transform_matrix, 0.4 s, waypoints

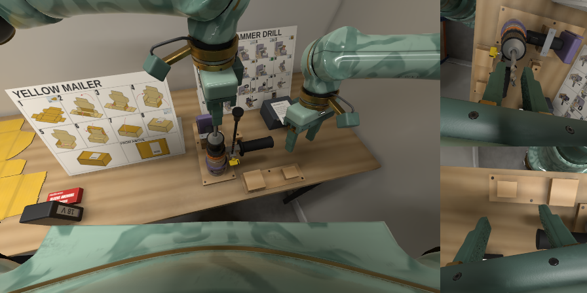R 346 -220 191, -21 -11 -97, -47 88 0, 65. L 350 6 295, 0 0 -100, 98 22 0, 22. Base. Camera 115 -1 554, 51 -1 -86, -1 -100 0
right matrix: -0.858 -0.470 -0.205 0.346 -0.458 0.883 -0.108 -0.220 0.232 0.001 -0.973 0.191; gripper: 0.065
left matrix: -0.218 0.976 -0.004 0.350 0.976 0.218 0.001 0.006 0.002 -0.004 -1.000 0.295; gripper: 0.022
base: 0.000 0.000 0.000

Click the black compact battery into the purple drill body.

right matrix: -0.858 -0.470 -0.205 0.346 -0.457 0.883 -0.108 -0.220 0.232 0.001 -0.973 0.190
left matrix: -0.218 0.976 -0.005 0.355 0.976 0.218 0.003 0.016 0.004 -0.004 -1.000 0.330
